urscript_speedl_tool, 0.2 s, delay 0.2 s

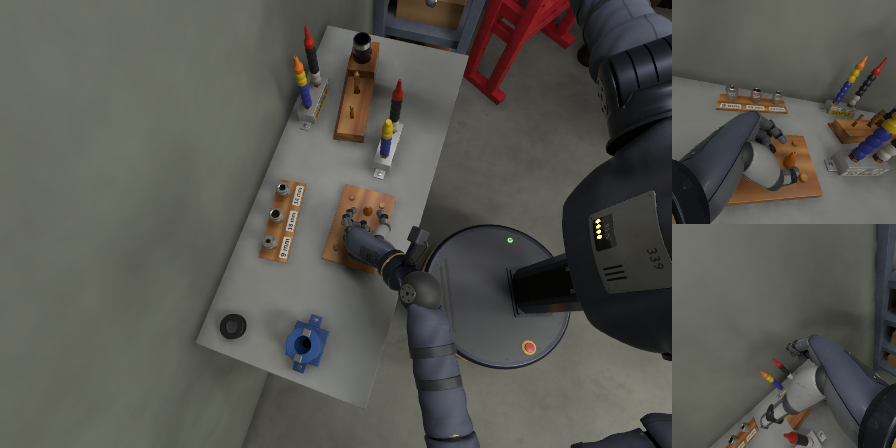R 86 420 508, -79 46 -40, -40 10 91, 96, tips 15 -12 123, 21 106 124, 4 106 125, -13 107 122, -28 104 102. L 8 716 223, 8 61 79, 99 3 -12, 26, tips 16 -18 124, 15 -74 125, 6 -43 74, -10 -41 66, -22 -39 60. Camera 763, -8 96 27, 100 8 0

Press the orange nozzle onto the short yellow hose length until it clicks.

speedl(in_tool([0.000, 0.000, 0.000, 0.00, 0.00, 0.00]), a=5) # right
rq_move(0) # right
set_thumb([0.000, 0.000, 0.000]) # right
set_index([0.000, 0.000, 0.000]) # right
set_middle([0.000, 0.000, 0.000]) # right
set_ring([0.000, 0.000, 0.000]) # right
set_little([0.000, 0.000, 0.000]) # right
speedl(in_tool([0.001, 0.001, 0.006, 0.00, 0.00, 0.00]), a=5) # left
rq_move(210) # left
set_thumb([0.000, -0.010, 0.000]) # left
set_index([0.000, 0.014, 0.000]) # left
set_middle([0.000, 0.000, 0.000]) # left
set_ring([0.000, 0.000, 0.000]) # left
set_little([0.000, 0.000, 0.000]) # left
